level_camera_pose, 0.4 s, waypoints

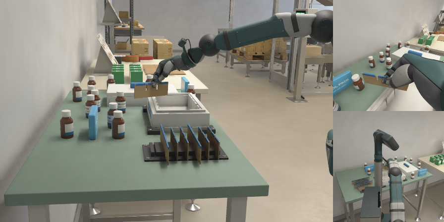R -41 252 1321, -60 73 -32, -49 -1 87, 0, tips 15 40 125, 16 53 126, 6 45 64. Base. Camera 393, 0 26 97, 100 -2 0
R490563580440573468451499587000t500500500i500500500m500500500 B500500500

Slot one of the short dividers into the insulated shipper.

Rt501507497i501492498 B389511378
